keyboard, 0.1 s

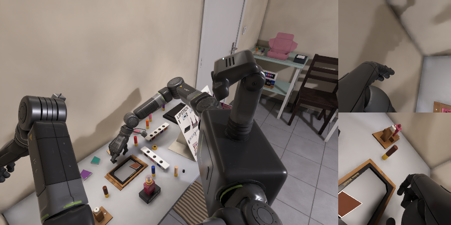R -256 822 723, -13 99 3, -51 -4 -86, 31, tips 16 15 107, 16 79 108, 6 44 74, -10 40 66, -21 39 60. L -362 435 341, 0 100 0, 100 0 4, 96, tips 15 12 123, 21 -106 124, 4 -106 125, -13 -107 122, -28 -104 102. Base. Camera 1732, 1 58 81, 100 -1 0

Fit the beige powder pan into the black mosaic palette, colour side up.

R> a6 f1 w4 i1 e7 l2
